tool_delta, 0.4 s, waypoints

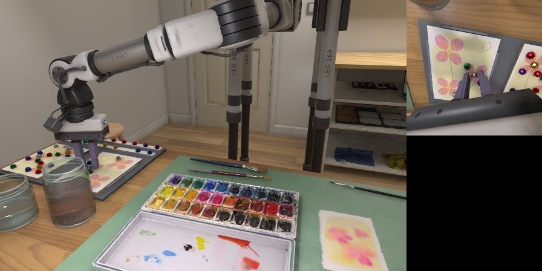R -291 324 638, 0 100 1, -100 0 1, 21. Base. Camera 350, -1 37 93, 100 3 0

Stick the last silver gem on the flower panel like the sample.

R360519483501500501503 B500500500
